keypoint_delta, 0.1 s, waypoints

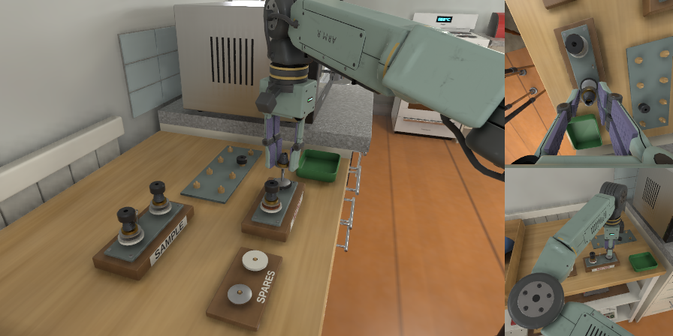R 62 275 546, 0 100 0, -83 0 55, 30. Camera 369, 0 48 88, 100 -1 0

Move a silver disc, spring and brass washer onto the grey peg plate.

R500473502494500501504500494
